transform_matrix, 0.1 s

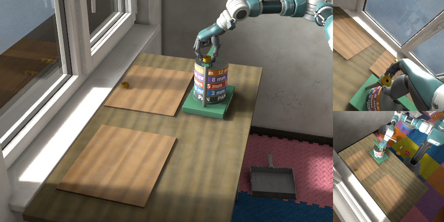R 462 -466 259, -1 0 -100, 97 -23 -1, 26, tips 15 24 124, 24 66 125, 6 65 125, -10 40 59, -21 41 54. Base. Camera 745 1153 1052, -7 -84 -54, -100 8 0
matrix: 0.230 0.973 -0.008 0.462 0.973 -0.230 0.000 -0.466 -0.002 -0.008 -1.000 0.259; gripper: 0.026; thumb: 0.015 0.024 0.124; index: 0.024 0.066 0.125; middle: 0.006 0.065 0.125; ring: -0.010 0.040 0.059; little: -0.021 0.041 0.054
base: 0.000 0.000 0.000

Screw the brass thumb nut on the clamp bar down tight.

matrix: 0.628 0.778 -0.008 0.462 0.778 -0.628 0.004 -0.467 -0.002 -0.009 -1.000 0.259; gripper: 0.012; thumb: 0.017 0.049 0.116; index: 0.022 0.053 0.121; middle: 0.006 0.053 0.120; ring: -0.010 0.041 0.057; little: -0.021 0.041 0.052
